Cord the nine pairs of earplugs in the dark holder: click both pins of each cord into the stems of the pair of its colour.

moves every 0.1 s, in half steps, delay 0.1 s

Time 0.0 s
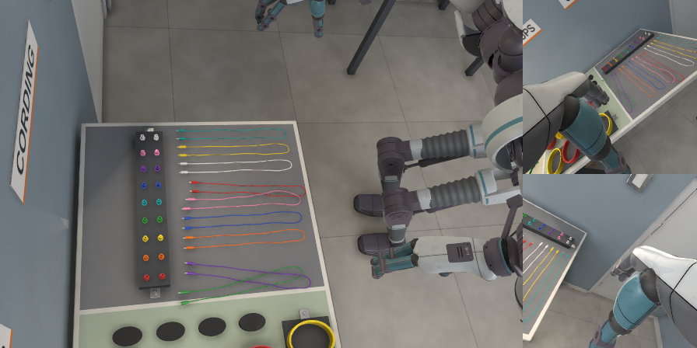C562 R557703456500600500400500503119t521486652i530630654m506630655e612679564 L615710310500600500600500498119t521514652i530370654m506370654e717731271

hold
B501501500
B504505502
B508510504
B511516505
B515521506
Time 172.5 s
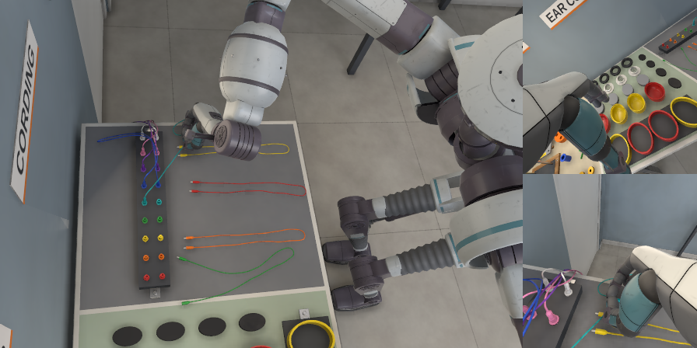C562 R499767410458591500499500600000t523547633i528562635m509555581e551668476 L592705237500600500599500511119t521514652i530370654m506370654e697727210

Rt500495500i498511500m500500508
Rt500494501i498511501m499500508
Rt500497500i499506500
Ri500502500
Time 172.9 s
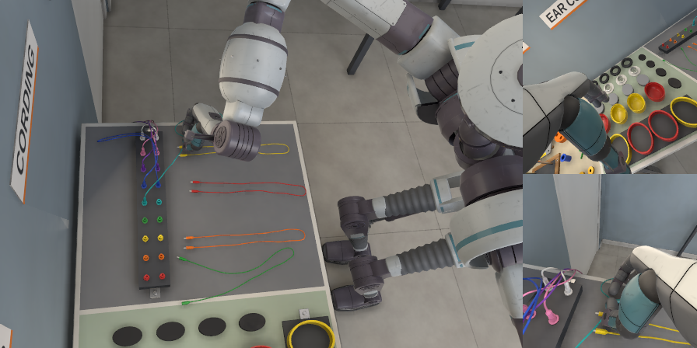C562 R499767410458591500499500600002t524542633i527574635m509555591e551668476 L593705237500600500599500511119t521514652i530370654m506370654e697727210

hold
hold
Ri500499500
hold
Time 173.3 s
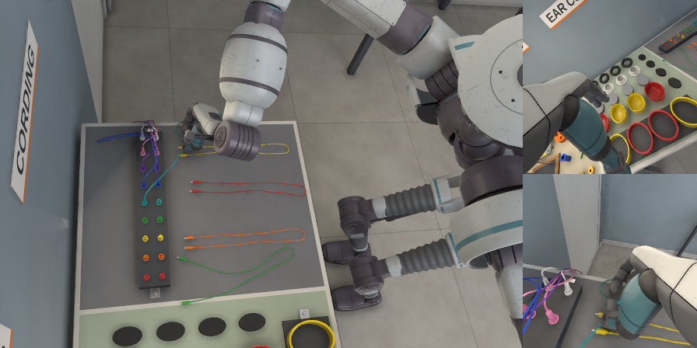C562 R499767410458591499499500600002t524542633i527575635m508554592e551668476 L593705237500600500599500511119t521514652i530370654m506370654e697727210

hold
R502486501
R504472501e508478503
R519464501
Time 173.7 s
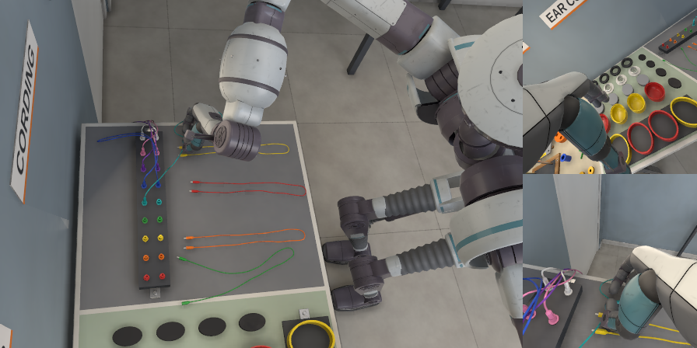C562 R499765410458591499499500600002t524542633i527574635m508554592e552666477 L592705237500600500599500511119t521514652i530370654m506370654e696727210

R536470500
R543482500
R536492500
R520498499
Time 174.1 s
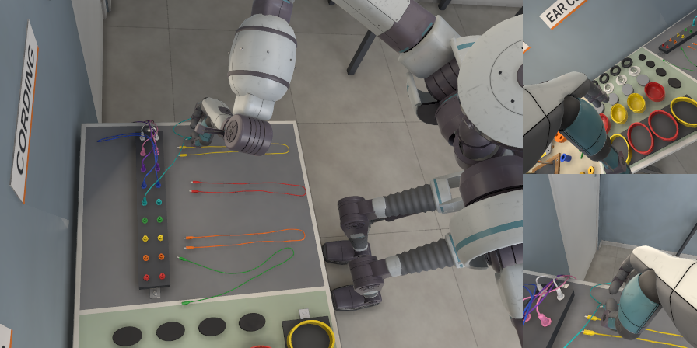C562 R506760410458591499499500600002t524542633i527574635m508554592e554663479 L593705237500600500599500511119t521514652i530370654m506370654e696727210

hold
R500500500
hold
hold
R499500502500496500500
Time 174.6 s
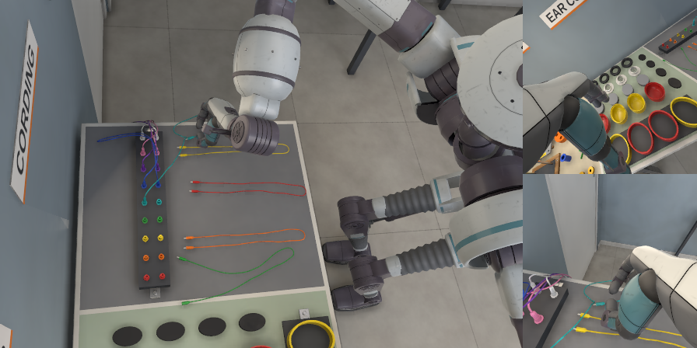C562 R508760410458591499499500600002t524542633i527574635m508554592e554663479 L593705237500600500599500511119t521514652i530370654m506370654e696727210

R497502501500490500500
R494504501500484500500
R493504503499478502500
R492504502500474500500
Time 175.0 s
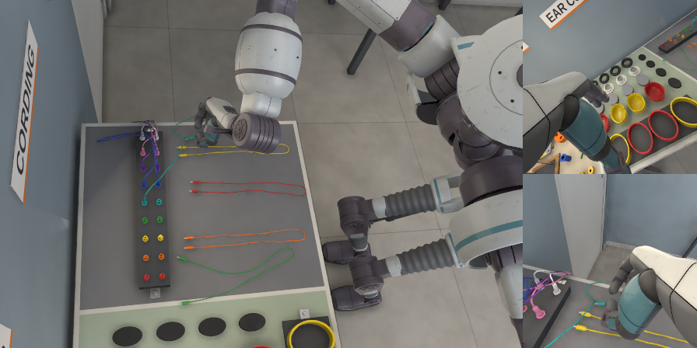C562 R507760410458591495488500599002t524542633i527574635m508554592e555663482 L592705237500600500599500511119t521514652i530370654m506370654e696727210

R492504502500472500500
R490504501500470500500e519508539
R489506502499470502500e519530547
R491510503499472502500e519532547
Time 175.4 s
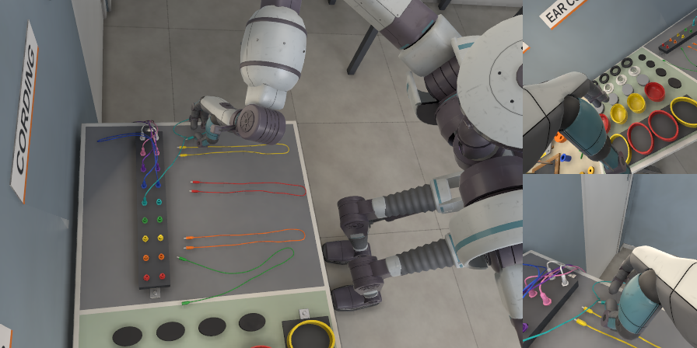C562 R505761410460591487468500595002t524542633i527574635m508554592e559666489 L593705237500600500599500511119t521514652i530370654m506370654e696727210

R491514503497474501500e520530542
R494522501498482499500e512536532
R497524501499490502500e506536523
R498524499e499528512
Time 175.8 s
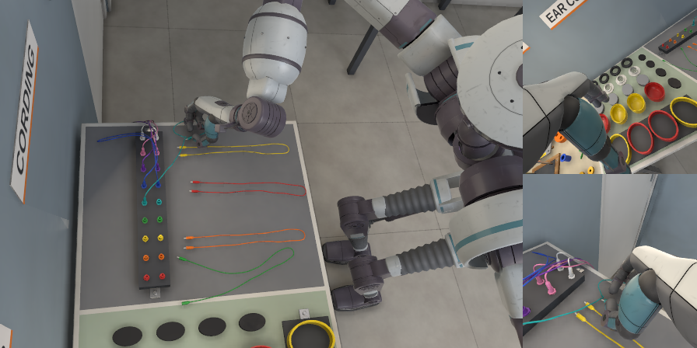C562 R503766410462591481455500589002t524542633i527574635m508554592e561672496 L593705237500600500599500511119t521514652i530370654m506370654e696728210

R500518500500498500500t500501500i500499500
R500510500t500505500i500496500
R502508501
Ri501495500
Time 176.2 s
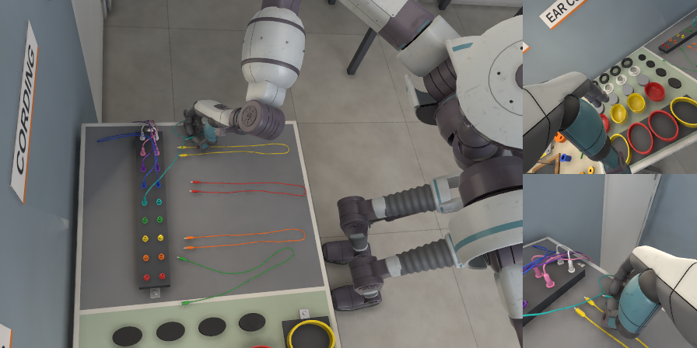C562 R503768410463591481454500589000t524545633i527572635m508554592e561675496 L593705237500600500599500511119t521514652i530370654m506370654e696728210

Rt500503500i501495500
Rt500503500
Ri500496500
Rt500499500i500499499
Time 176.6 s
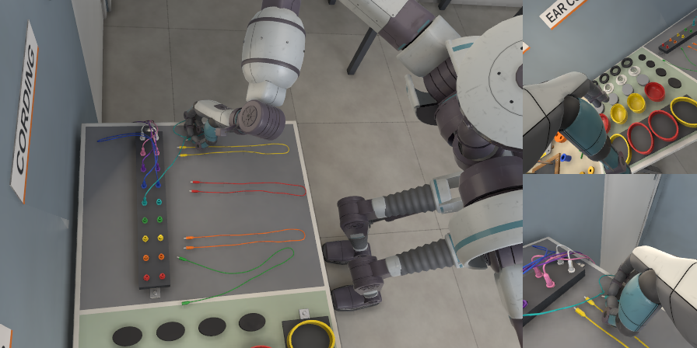C562 R503768410463591481454500589000t525547633i528568636m508554592e561675496 L593705237500600500599500511119t521514652i530370654m506370654e696728210

Rt500501499i500497498m500500498
Rt500504498i501495497m501500496
Rt500505498i501495497
R498492499t500506497i501494496m500500496
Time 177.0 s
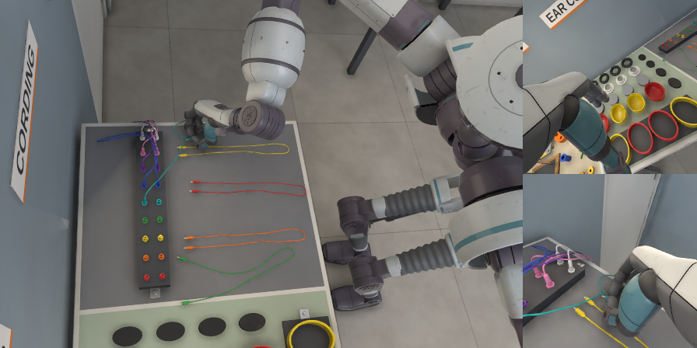C562 R503768410463591481454500589000t525547633i528568635m509555589e561675496 L593705237500600500599500511119t521514652i530370654m506370654e696728210

R498482499t500507497i501493496m500500496
R498464499500498500500t500506498i501494497m500500496
R498450499502496497500t500504499i501496498m500500496
R494436494507488490500t501502499m500500496
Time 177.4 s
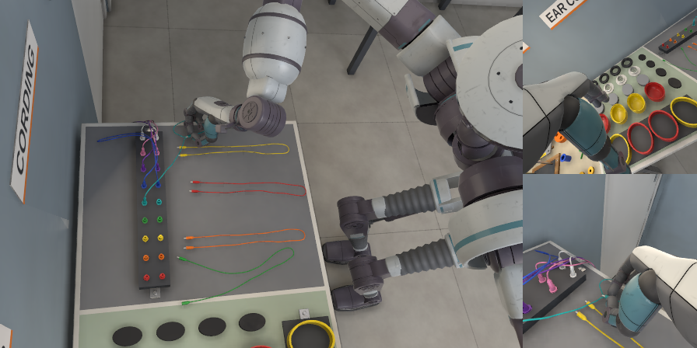C562 R503762410464591481453500588000t524547633i527568636m509555584e563672497 L592705237500600500599500511119t521514652i530370654m506370654e696728210

R490424486511480483500m500500496
R485410480517470475500m500501497e513458502
R481398475523462470500i500497498e507458490
R477388473531454465500e502440472
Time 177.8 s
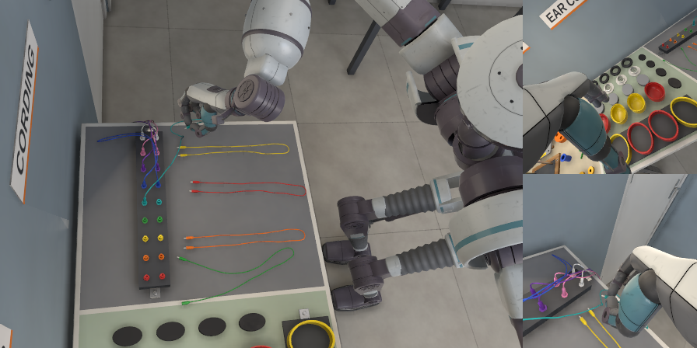C562 R501741406486598488434500575000t524547633i527567635m509556580e565663497 L593705237500600500599500511119t521514652i530370654m506370654e696727210

R475384466536448464500t500503498e496424452
R475380459541446467500
R477382456544446470500t500504498i501496498
R477386451547446476500t501505498i501495497m500500499
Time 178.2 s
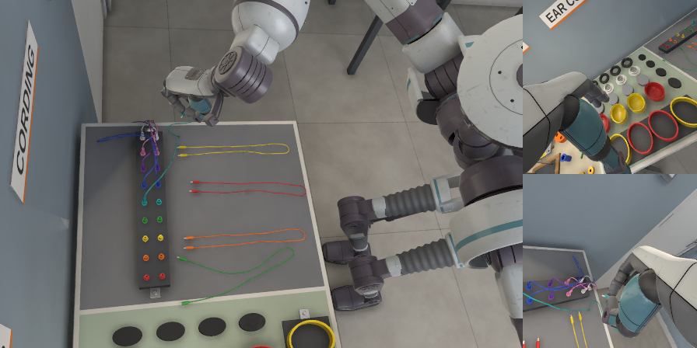C562 R497719400507599513412500548000t524547633i527567635m509556580e563647484 L593705237500600500599500511119t521514652i530370654m506370654e696727210

R476390446548448482500t501506498e491426405
R479392438548448486500i501494496e496426398
R481396432547450491500t501507497i501493496m500500499e500432399
R481400427545454497500e505438400
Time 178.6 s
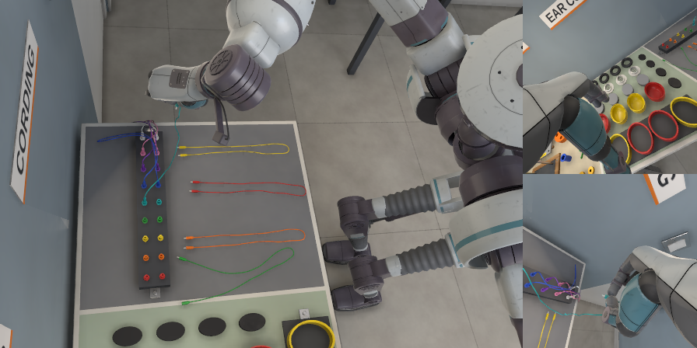C562 R493696389506587548401500513000t524547633i527568635m509556579e562633464 L592705237500600500599500511119t521514652i530370654m506370654e696727210

R482406423544456498500e499460408
R480408419544456503500e494478416
R475414418542456506500e499478420
R463418422541456511500e505476428
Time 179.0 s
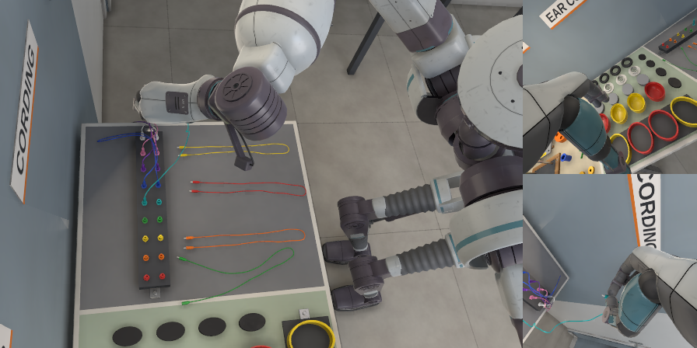C562 R487676373487568572402500482000t524547633i527567635m509556579e562626445 L592705237500600500599500511119t521514652i530370654m506370654e696727210

R449422432542456513500e495496446
R424450463536460515500e487514477
R401490496530466513500e470544509
R406544519521474512500e463558526
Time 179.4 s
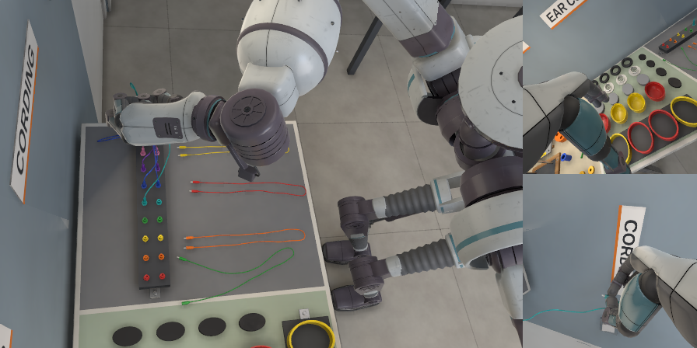C562 R472663364461545580410500456000t524547633i527568635m509556579e559628438 L593705237499600500599501511119t521514652i530370654m506370654e696727210

R429592523513482509500e462564528
R457620517507490507500e468558519
R479630510505494503500
R492630504t501506497
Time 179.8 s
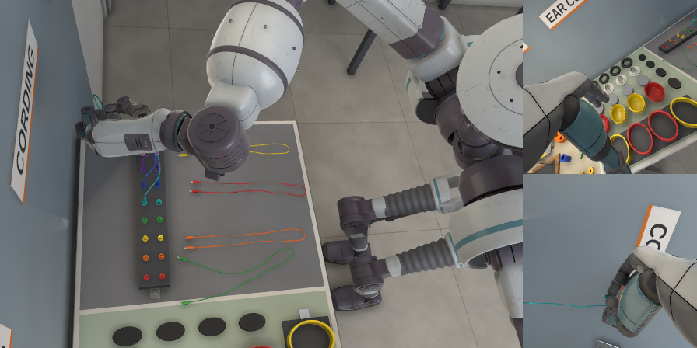C562 R461685368452538579414500449000t524547633i527567635m509556579e552640441 L592705237500600500599500511119t521514652i530370654m506370654e696727210

R499630504t501507497
R506630502
R513630499
R526626493
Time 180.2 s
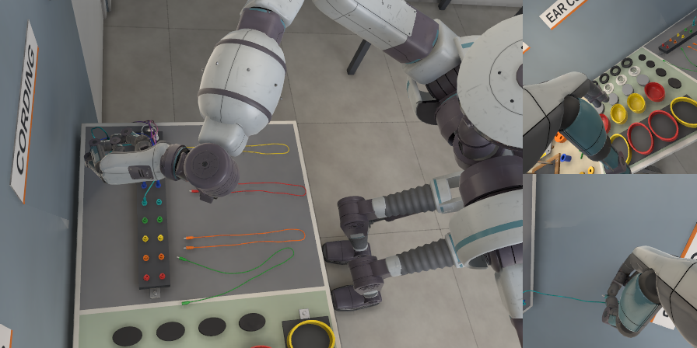C562 R462712368452537579415500448000t524547633i527568635m509556579e547651440 L592705237500600500599500511119t521514652i530370654m506370654e696727210

R538620490
R556608485
R569592479
R573578477
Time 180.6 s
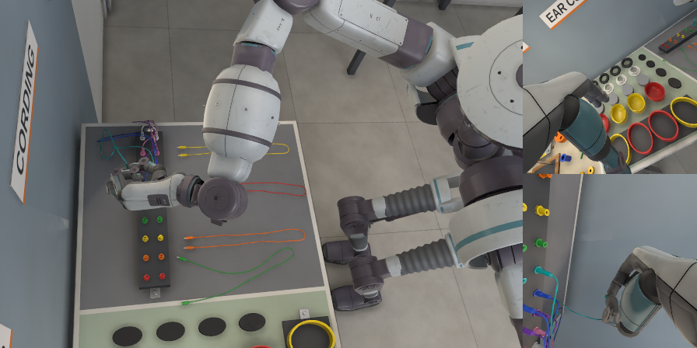C562 R473734365451537579415500448000t524547633i527568635m509556579e543661436 L592705237500600500599500511119t521514652i530370654m506370654e696727210

R567568480e487542477
R552560484500500500500e489538481
R537558488
R522548493t501506497
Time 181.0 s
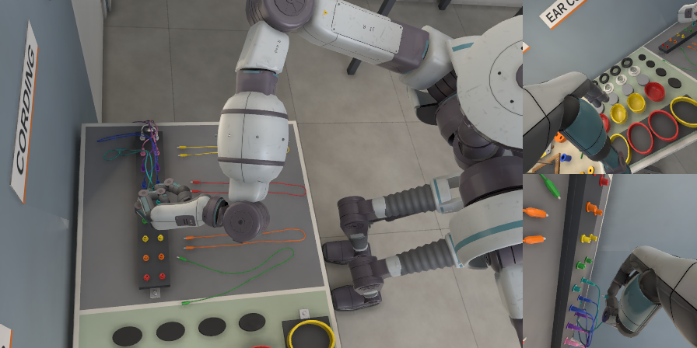C562 R484748361451537579415500447000t524547633i527568635m509556579e540669431 L593705237500600500599500511119t521514652i530370654m506370654e696728210

R513538494t501504498i501496497
R507520497t500502499i500497498
R503508499m500500501
hold
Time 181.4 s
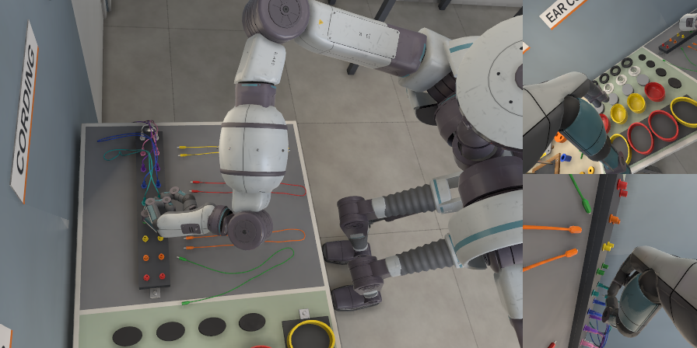C562 R486753360451537579415500448000t524547633i527568635m509556579e540672429 L592705237500600500599500511119t521514652i530370654m506370654e696728210

Rm500500502
hold
R499502502499500502500
R498506503498500503500
R498510503
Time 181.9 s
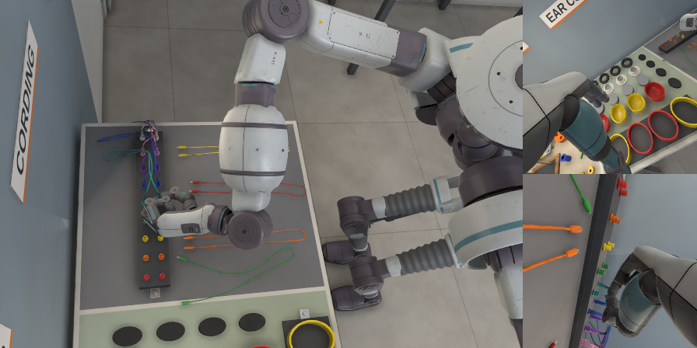C562 R486753361451537579415498448000t524547633i527568635m509556581e540672429 L593705237500600500599500511119t521514652i530370654m506370654e696728210

R499512502
hold
Rt501503499i501496498
Rt501504499m500500499
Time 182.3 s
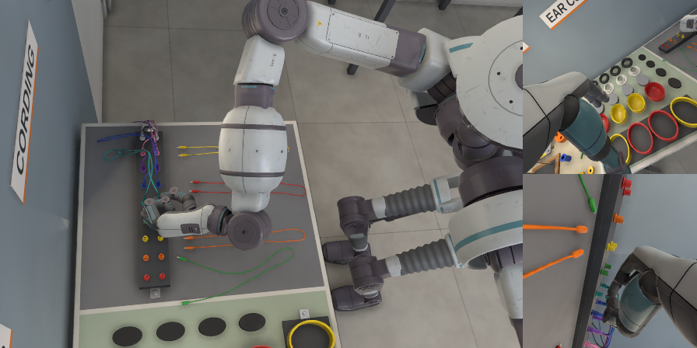C562 R486755361451537579415498448000t524547633i527568635m509556581e539673429 L593705237500600500599500511119t521514652i530370654m506370654e696728210

Rt501505498i501495497
Rt502507497i502493496
Rt503514492i503486491m500500501
R500504500t505523486i505478485
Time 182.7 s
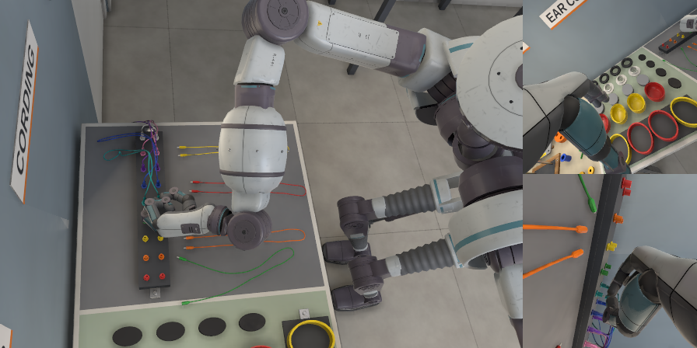C562 R486755361451537579415498448000t524547633i528568635m509556580e539673429 L593705237500600500599500511119t521514652i530370654m506370654e696728210

R500506500t505526483i505475481
R500508500m500500499
R501512498
R501518498i506474481m500500498
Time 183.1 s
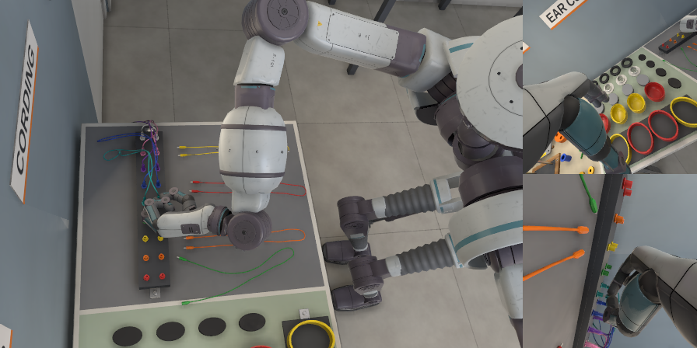C562 R486755361451537579415498448000t524548633i528568636m509556580e539673429 L593705237500600500599500511119t521514652i530370654m506370654e696728210

R503524499
R503526499
R501522498
hold
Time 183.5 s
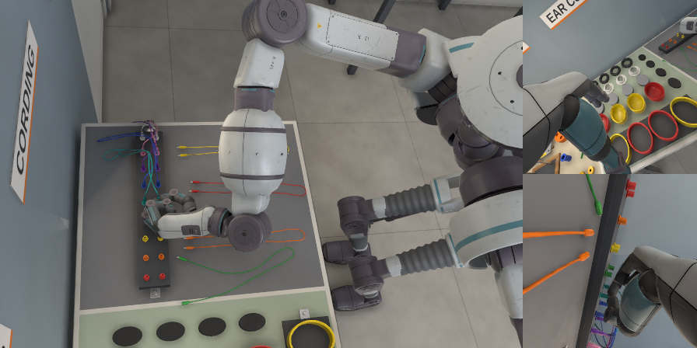C562 R486757361451537579415497448000t522549633i527568636m509556579e539674428 L593705237499600500599501511119t521514652i530370654m506370654e696728210

hold
R502510501t504515492i503484491
R502502501t500501499i500498499
R500502500t500499500i500501500
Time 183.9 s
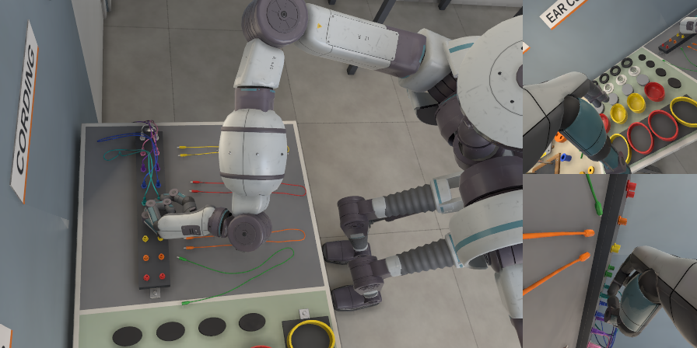C562 R486757361451538579415498448000t522549633i528568636m509556579e539674428 L593705237500600500599500511119t521514652i530370654m506370654e696728210

R500500500
R500498500500500500500t500499500i500501500
R500494500t500498500i500502500
R503484495t500495500i499505500
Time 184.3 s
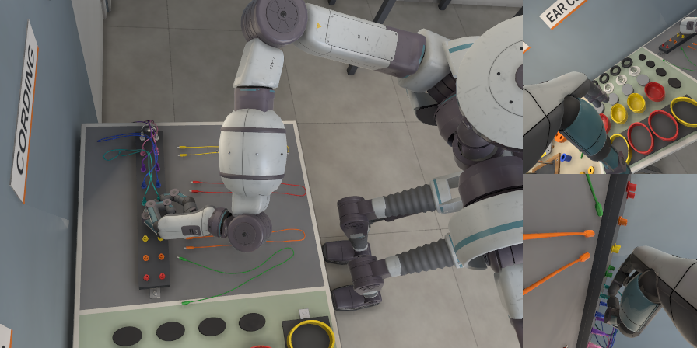C562 R486756360451538579415498448000t522547633i527569636m509556579e539674428 L593705237500600500599500511119t521514652i530370654m506370654e696728210

R508472488498502499500t501495500i499506499m500499506
R512464479491514496500t502496500m500500507
R514464471481530492500i500501499m500500507
R513478470472546488500m500500507
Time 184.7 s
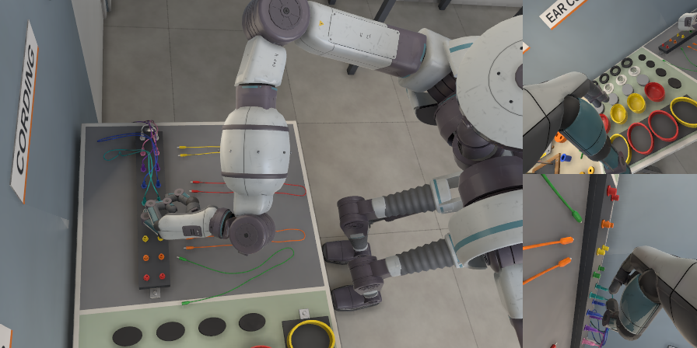C562 R489750357460544580410497457003t523542633i527575635m509555585e540672426 L593705237500600500599500511119t521514652i530370654m506370654e696728210

R513492470463558490500m500500506e498518460
R512500472457566493500m500499506e503496452
R514500471453568498500m500500503e510468449 Le502500501
R518500473452570504500e513458458
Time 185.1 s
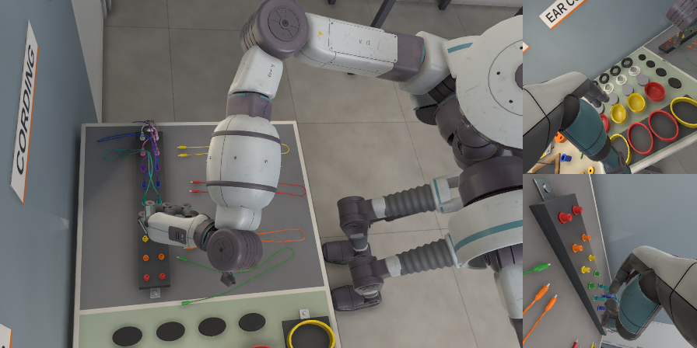C562 R493750351498569572400496501002t524542633i527574635m509554592e540672417 L592705237500600500599500511119t521514652i530370654m506370654e696727210

R519500475452570511500e511464469
R519500475453572517500e508474484
R521502473456572523500e508476491
R525504473459570528500e501496498
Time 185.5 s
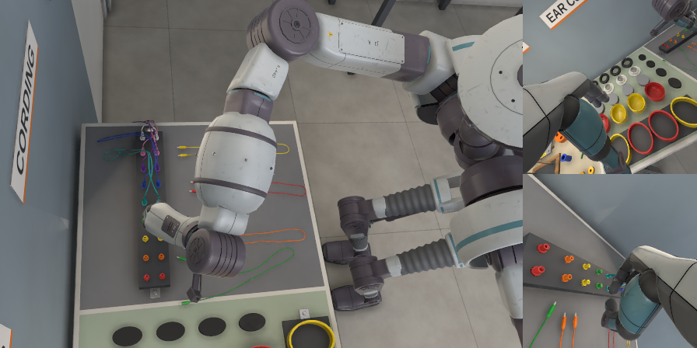C562 R498752344518590539415495552002t524542633i527574635m509555592e542666412 L592705237500600500599500511119t521514652i530370654m506370654e696727210

R526502472463570533500e503490495
R526504472467570538500e506486484
R527506470474570543500e507490476
R528508468480570544500
